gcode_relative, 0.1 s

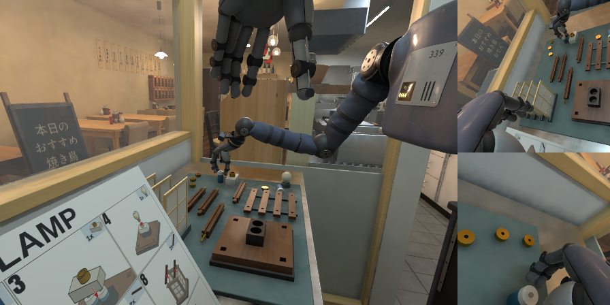R 555 -422 62, 0 0 -100, 77 -64 0, 35, tips 15 22 124, 24 72 125, 6 72 125, -10 41 66, -22 40 59. L 451 230 387, 0 0 -100, -50 87 0, 96, tips 15 12 123, 21 -106 124, 4 -106 125, -13 -107 122, -28 -104 102. Base. Camera 482 520 380, 4 -97 -24, -100 -5 2

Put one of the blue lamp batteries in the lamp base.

T1 G91 G1 X0.0 Y0.0 Z0.0 A0.0 B0.0 C0.0 S29.2
T1 M100 (thumb) 0.1 1.5 0.0
T1 M100 (index) 0.0 -1.1 0.0
T1 M100 (middle) 0.0 -3.0 0.0
